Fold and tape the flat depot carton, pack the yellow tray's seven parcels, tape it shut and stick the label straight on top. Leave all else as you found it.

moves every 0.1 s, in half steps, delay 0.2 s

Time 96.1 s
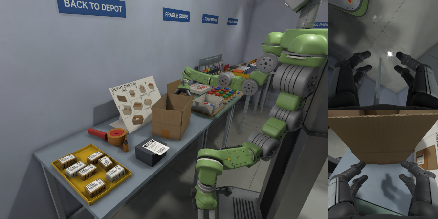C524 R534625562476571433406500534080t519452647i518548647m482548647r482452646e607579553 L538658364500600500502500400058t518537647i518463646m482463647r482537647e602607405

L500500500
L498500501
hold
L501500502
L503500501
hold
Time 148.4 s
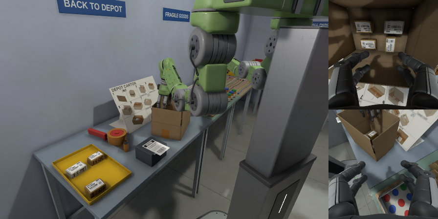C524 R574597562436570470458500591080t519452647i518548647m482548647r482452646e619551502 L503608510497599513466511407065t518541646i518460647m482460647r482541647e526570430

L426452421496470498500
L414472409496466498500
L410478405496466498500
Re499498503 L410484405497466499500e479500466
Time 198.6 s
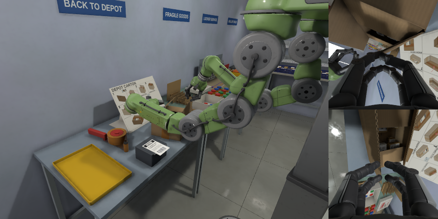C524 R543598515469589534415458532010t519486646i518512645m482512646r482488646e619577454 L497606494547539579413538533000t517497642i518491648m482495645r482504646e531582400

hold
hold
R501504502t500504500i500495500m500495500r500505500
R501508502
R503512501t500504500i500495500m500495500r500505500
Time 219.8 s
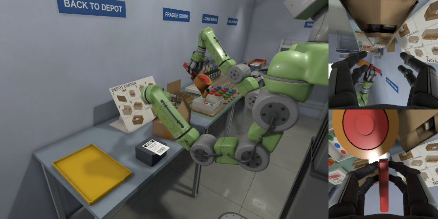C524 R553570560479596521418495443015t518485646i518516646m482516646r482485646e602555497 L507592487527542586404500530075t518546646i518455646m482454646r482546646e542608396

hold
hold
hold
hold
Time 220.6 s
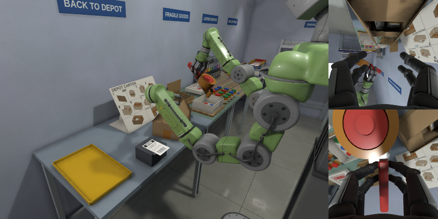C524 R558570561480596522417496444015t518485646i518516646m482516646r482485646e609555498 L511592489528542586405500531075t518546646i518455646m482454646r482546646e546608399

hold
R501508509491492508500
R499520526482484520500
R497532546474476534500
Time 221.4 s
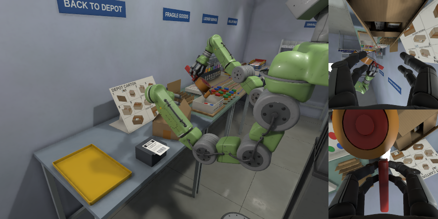C524 R555578571452587498435462434015t518485646i518516646m482516646r482485646e615559509 L510592489528542586405500531075t518546646i518455646m482454646r482546646e546608399

R490510565489506574500
R488526561497518568500
R489548556500526561500
R491574547502530550500
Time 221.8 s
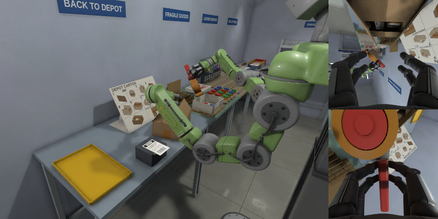C524 R551581586415552488466429438015t518485646i518516646m482516646r482485646e625568521 L511592489528542586405500531075t518546646i518455646m482454646r482546646e546608399

R492592537502532538500i500458472
R492604529504530530500
R492604517503526524500
R490590492500518516500
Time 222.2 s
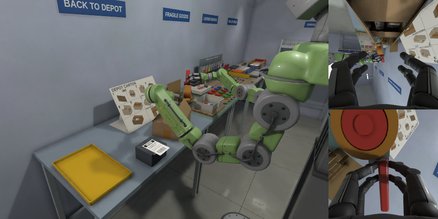C524 R549598596402521507479421442015t518485646i518516646m482516646r482485646e630588518 L510592489528542586405500531075t518546646i518455646m482454646r482546646e546608399

R487568471500510507500
R491536473499504503500
hold
hold
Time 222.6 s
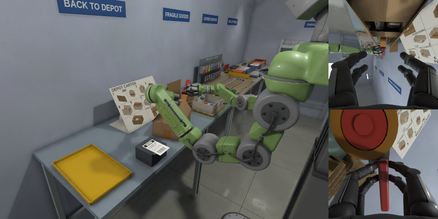C524 R546616595402512518480420443015t518485646i518516646m482516646r482485646e630602510 L510592489528542586405500531075t518546646i518455646m482454646r482546646e546608399

R502498496
L501502497
R500492496 L497520499
R496486493499500503500 L495540499
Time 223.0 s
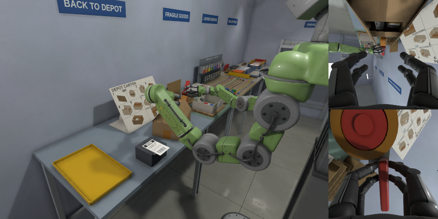C524 R546616595402511518480420443015t518485646i518516646m482516646r482485646e630604509 L511592489528542586405500531075t518546646i518455646m482454646r482546646e546608399

R495486491 L496552498
R498486492 L498554497
R498484492 L501552497
R498486492 L502550496
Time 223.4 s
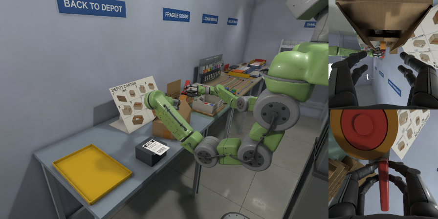C524 R545615594402511518481420443015t518485646i518516646m482516646r482485646e630604509 L510601489529542586405500531075t518546646i518455646m482454646r482546646e547611398

R499490491 L502548496
R498492489 L501546497t501500501i500500501
R496496486500500500500 L501542497
R494498487 L501542497t501499501
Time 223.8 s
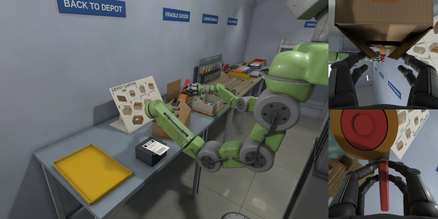C524 R545613593402511518481420443015t518485646i518516646m482516646r482485646e629604508 L510611489528542586405500531077t518546646i518454646m482454646r482546646e550615396

R496500486 L500538496
R496498486501500502500 L501536497t501499500
R495500484 L501534497
R493500485 L501530497t501502500
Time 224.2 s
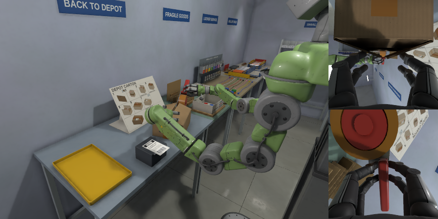C524 R544613591402511518481420443015t518485646i518516646m482516646r482485646e629606506 L510617489528541586405500531074t518544647i518455647m482454646r482546646e552618395

R492494484492500502500 L499526498i500498500
R494484483486500504500 L499524498t502504500i500497500
R496474486488498503500t501533481m500458473r500540474 Lt502505500i500496500
R495460489494498501500 Lt502506500
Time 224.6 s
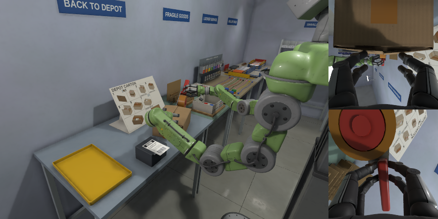C524 R543612588402510518482419444015t517483647i518514646m482517646r482486646e629608504 L510620489528541586405499531070t518542647i518456647m482454646r482546646e553619395

R494438487503500501500i500462475 Lt502507500
R492424479512500497500 Li500495500
R487406468527498491500 Lt502507499
R486396457541498487500 Lt502507499i500494500
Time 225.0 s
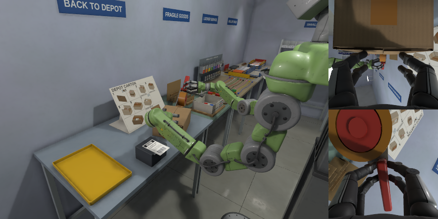C524 R543603586402510518481420443015t517482647i518513646m482517646r482486646e629607503 L510620489529542586405500532072t518543647i518456646m482454646r482546646e553619395

R482406443547500485500i500459472 Lt501507500
R477428427549500484500
R471452414546500486500 Li500493500
R470468408544500487500 Li500493501
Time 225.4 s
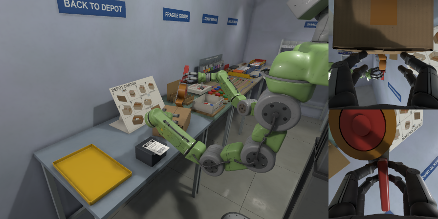C524 R540584577404515522474444421015t518484646i518515646m482516646r482485646e628606499 L510620489528541587405500531075t519547646i518456646m482454646r482546646e553619395

R472484416543498486500
R475492424546498486500 Lt501503500i500492501
R474492418538498489500
R473492413527500491500 L502514496i500492500
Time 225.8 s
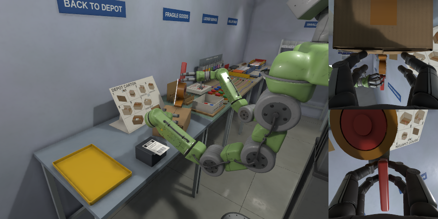C524 R534579559405517527469476408015t518485646i518516646m482516646r482485646e626610488 L509620489528541587405500531077t519548646i518456647m482454646r482546646e553619395

R482496443515500493500i500457472r500542473 Lt501500500
R492500479 Li500491500
Lt501499500
Lt501498500
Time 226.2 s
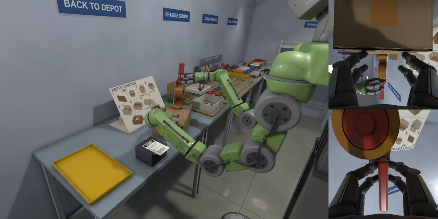C524 R529577545406517530468494405015t518485646i518516646m482516646r482485646e625614479 L509620489528541587405500531078t519549646i518456647m482454646r482546646e553619395

R499502494502500499500 L503510498i500491499
R487500459510500497500 L503496498t500497500i500490499
R473496421516500495500 L499480498500500500500t500497501
R468496400519500493500 L472474503508500498500t500496501i500498500
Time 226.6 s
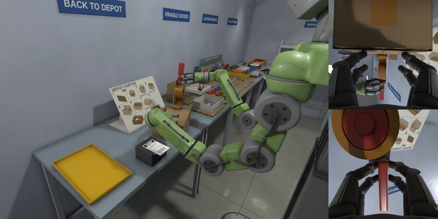C524 R529577544406517530468495405015t518485646i518516646m482516646r482485646e625614478 L509620489528542586405500531080t519549646i518454647m482454646r482546646e553619395

R468496398519498493500 L438476510519500496500t500499500i500505500
R468498398519498493500 L412488516526500493500i500507500
R467500399519500493500 L399494522530500491500
R468500400519500493500 L409504520525498492500
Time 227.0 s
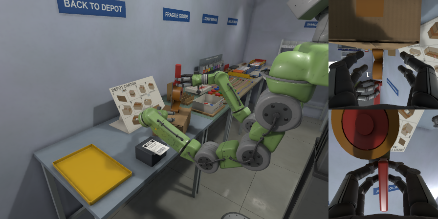C524 R522576524407517532469508405015t518485646i518516646m482516646r482485646e625617469 L501616491530533589405500532080t519546647i518450646m482454646r482546646e548616396

R468502400519498493500 L431512514519498493500
R469506395519498493500 L465522507512498497500
R468508389521498492500 L491524501
R463512382521498492500 L502522499
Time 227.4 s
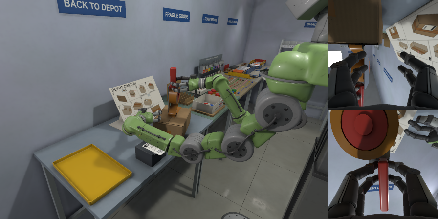C524 R515576503408517535469523408015t518485646i518516646m482516646r482485646e625618460 L484617495532516593405500532077t519546647i518453646m482454646r482546646e533609400

R460516377524500493500 L502518499
R459520375525500492500 L502512499
R459526375525498492500 L502512499i500501501
R459532382534498486500
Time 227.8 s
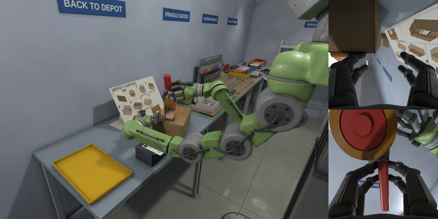C524 R507577478409515538470541414015t518485646i518516646m482517646r482486646e622619452 L483621495531515594405500531077t519546647i518453646m482454646r482546646e532609401

R461538390543498483500 Li500502501
R467542408543498486500
R476534426538498489500
R487540447528500492500 Li500504500
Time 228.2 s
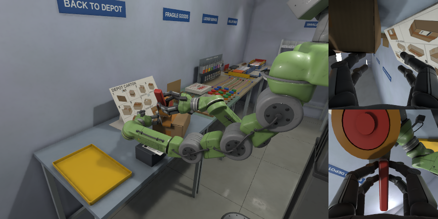C524 R499585454410513542477567429015t519486646i518517646m482517646r482486646e618619444 L483621495531514594405501531078t519546647i518452647m482454646r482546646e532608401

R494538471517500494500
R499530494508498498500 Li500504500
R503520510506498499500t500530483r500541473 Li500504500
R508514521514500496500
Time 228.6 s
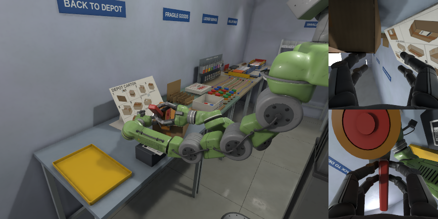C524 R496593444411511544481579442015t519486646i518517646m482517646r482486646e617620439 L483621495531514594405501531078t519546647i518453647m482454646r482546646e532609401

R510510524522500494500 Li500505500
R508522516517500494500
R506534510
R510518524494500501500t499528484i500455472m500460474r500541473 Li500505500
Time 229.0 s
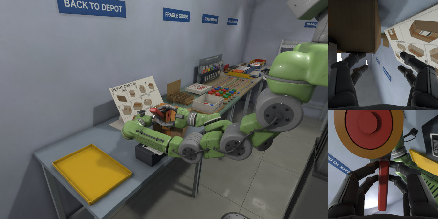C524 R497596448411509544483584449015t519487646i518518646m482516646r482485646e620622441 L483621495531514594405501531078t519546647i518453647m482454646r482546646e532608401

R515490545483500506500 Li500506500
R519466559473502509500t499526485i500456473m500461475r500540474
R520460560470502509500
R516468546481500507500
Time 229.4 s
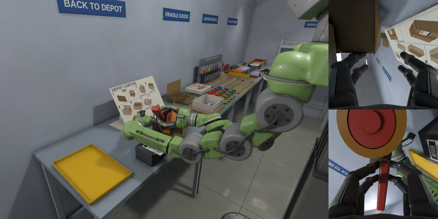C524 R499598453410511543481578440015t519488646i518519646m482515646r482484646e623623443 L483621495531514594405501531078t519546647i518453647m482454646r482546646e532609401

R508482525490500503500 Li500506500
R501490497484502505500t499525486m500462476 Li500507500
R494486478476502507500
R495464473483500506500
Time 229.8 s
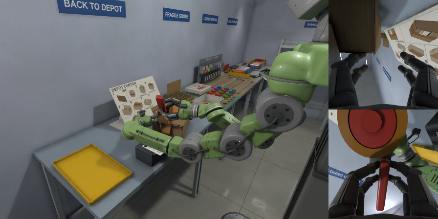C524 R501593460410513541476564427015t519488646i518519646m482515646r482484646e624623446 L483621495531514594405501531077t519546647i518453647m482454646r482546646e532609401

R501438483492500502500t499528484m501461475r501541474 Li500507500
R510412501495500503500
R511402514495500503500 Li500508500
R508434514
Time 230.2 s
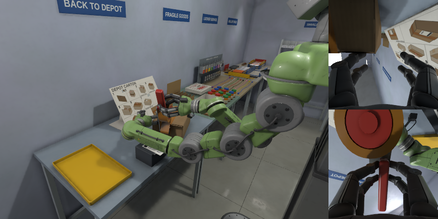C524 R500585456409515540473553420015t519487646i518518646m482516646r482485646e620620444 L483621495531514594405501531077t519546647i518453646m482454646r482546646e532608401

R504474507
hold
hold
Li500508500
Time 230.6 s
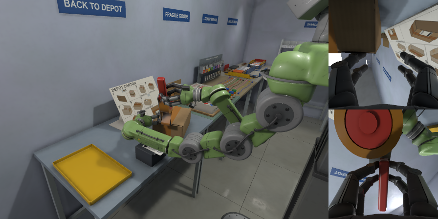C524 R502574458409515539473551418015t519487646i518518646m482516646r482485646e615615444 L483621495531514594405501531077t519546647i518453646m482454646r482546646e532608401

hold
Li500509500
R502500503
R500500504
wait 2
R503498501
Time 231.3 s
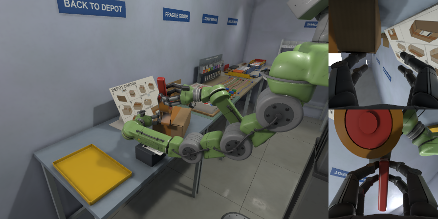C524 R501574458409514539473551419015t519487646i518518646m482516646r482485646e615616444 L483621495531514594405501531077t519546647i518453646m482454646r482546646e532608401

R503494501 L501502497t500496500i500508500m500505500r500495500
R503482501 L493478492t500490500i500511500m500510500r500490500
R503472501 L484448482t500488500i500512500m500512500r500488500
R503468498 L474418464t500488500i500512500m500512500r500488500
R505468497 L475418452494498494500t500488500i500512500m500512500r500488500
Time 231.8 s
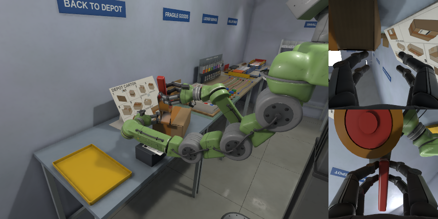C524 R501572458409515539473551418015t519487646i518518646m482516646r482485646e615615444 L482618494531515594405501531063t519539647i518461647m482460646r482539646e532608401

R506468499 L488436449479490477500t500488500i500512500m500512500r500488500
R504472500 L507466454467484461500t500494498i500509498m500509498r500491498
R504474500 L522486459461476451500t500499500i500501500m500501500r500499500
R505476501 L527500463458472446500t500498500i500502500m500502500r500498500
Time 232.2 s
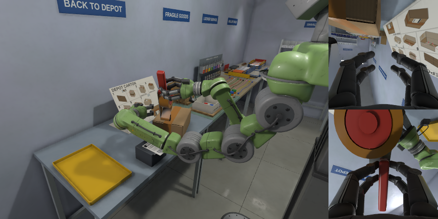C524 R501566458409515539473551419015t519487646i518518646m482516646r482485646e612612443 L477604484528522594404514525034t519524647i518474647m482474646r482525647e529605397

L529504463460466445500t500489497i500515496m500515496r500485496
R503494501 L529504463462460446500t499500500i500500501m500500501r500500501
L529504463465456446500t500498500i500503500m500503500r500497500
L529504463468454447500t500504502i500494502m500494502r500506502
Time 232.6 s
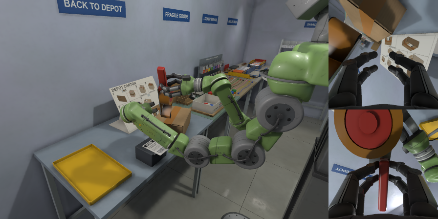C524 R501563458409515539473551418015t519487646i518518646m482516646r482485646e610610443 L482605476519540590415553494019t519518645i518483645m482483644r482517644e536607393

L529506466472450449500
L529504466477444451500
Rt499527485i501457473m501460475r501541474 L529504466481440453500
Ri501456473m501460475r501540474 L530504468485438455500
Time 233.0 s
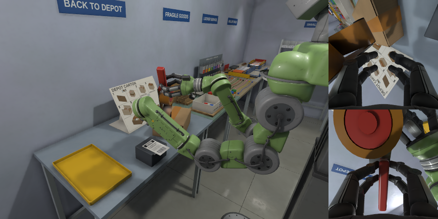C524 R501563458409515539473551419015t519487646i518518646m482516646r482485646e609610443 L487607468505555583450574455026t519521646i518480646m482479646r482521646e545608390

Ri501457473m501460475r501541474 L530504468490438457500
Ri501457473m501460475r501541474 L527504467493436458500
Ri501457473m501461475r501540474 L526506470496438463500
Ri501457473m501461475r501540474 L522504475497446469500
